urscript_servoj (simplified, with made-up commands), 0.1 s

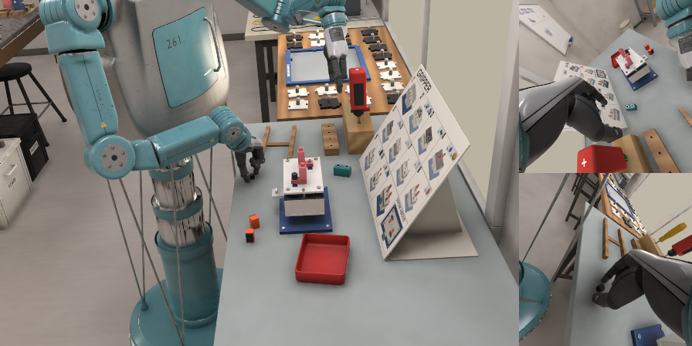R joints 17 17 -64 102 37 -59 -29, 237 49 815, 0 0 -100, 1 100 0, 15, tips 16 26 125, 15 68 125, 7 43 74. L joints 15 48 -11 124 65 -79 -15, 393 242 1018, 0 0 -100, -64 77 0, 37, tips 15 -11 124, 15 -82 126, 6 -44 75. Torso joints 411. Base. Camera 1004 -1034 1599, -49 71 -51, 85 52 -9
right: servoj([0.3004, 0.2982, -1.1243, 1.7741, 0.6515, -1.0283, -0.5144])
right: rq_move(216)
right: set_thumb([0.016, 0.026, 0.125])
right: set_index([0.015, 0.068, 0.125])
right: set_middle([0.007, 0.043, 0.074])
left: servoj([0.2595, 0.8328, -0.1929, 2.1565, 1.1333, -1.3709, -0.2603])
left: rq_move(157)
left: set_thumb([0.015, -0.011, 0.124])
left: set_index([0.015, -0.082, 0.126])
left: set_middle([0.006, -0.044, 0.075])
set_torso([0.411])
set_base([0.000, 0.000, 0.0000])

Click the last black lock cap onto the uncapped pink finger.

right: servoj([0.3005, 0.2971, -1.1246, 1.7741, 0.6497, -1.0299, -0.5127])
right: rq_move(224)
right: set_thumb([0.015, 0.030, 0.125])
right: set_index([0.014, 0.066, 0.125])
right: set_middle([0.007, 0.043, 0.073])
left: set_thumb([0.015, -0.012, 0.124])
left: set_index([0.015, -0.083, 0.126])
set_base([0.000, 0.000, -0.0005])
